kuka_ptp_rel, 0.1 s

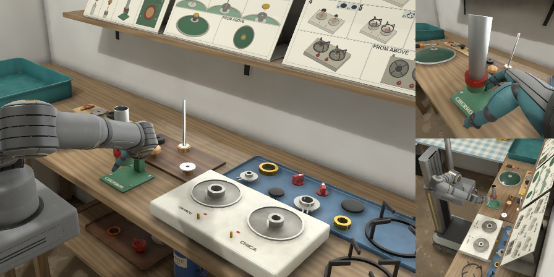R joints -76 -60 -101 131 -13 35 -29, 372 -16 918, -21 57 -79, 94 34 0, 77, tips 13 -4 104, 13 89 103, 3 83 105. Torso joints 542. Base. Camera -252 -895 1499, 66 61 -43, 69 -73 2

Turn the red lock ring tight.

PTP_REL {A1 -0.50, A2 -0.89, A3 -0.96, A4 -2.95, A5 -0.26, A6 2.33, A7 -0.94}
GRIP(71.1)
SET_index({index_x 1.2, index_y -0.8, index_z -0.4})
